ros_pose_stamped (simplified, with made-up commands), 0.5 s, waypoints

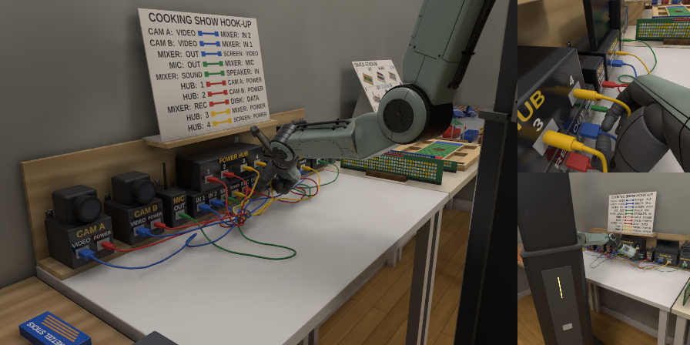R 200 -599 39, 38 -49 -78, -85 -52 -9, 0, tips 22 42 129, 25 69 131, 8 52 90, -13 48 80. Base. Camera 624 500 426, -34 -90 -27, -94 35 -1
pose: {position: {x: 0.2001, y: -0.5989, z: 0.0389}, orientation: {x: 0.816, y: -0.476, z: 0.304, w: 0.124}}
gripper: {position: 0.0000}
thumb: {thumb_x: 0.0221, thumb_y: 0.0424, thumb_z: 0.1288}
index: {index_x: 0.0246, index_y: 0.0693, index_z: 0.1307}
middle: {middle_x: 0.0080, middle_y: 0.0524, middle_z: 0.0900}
ring: {ring_x: -0.0135, ring_y: 0.0483, ring_z: 0.0800}
base: {forward: 0.0000, left: 0.0000, turn_left: 0.000}

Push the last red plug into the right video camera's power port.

pose: {position: {x: 0.1978, y: -0.5959, z: 0.0387}, orientation: {x: 0.816, y: -0.475, z: 0.305, w: 0.123}}
thumb: {thumb_x: 0.0222, thumb_y: 0.0426, thumb_z: 0.1287}
index: {index_x: 0.0240, index_y: 0.0699, index_z: 0.1303}
middle: {middle_x: 0.0080, middle_y: 0.0525, middle_z: 0.0890}
ring: {ring_x: -0.0135, ring_y: 0.0483, ring_z: 0.0803}
base: {forward: -0.0002, left: 0.0000, turn_left: -0.001}
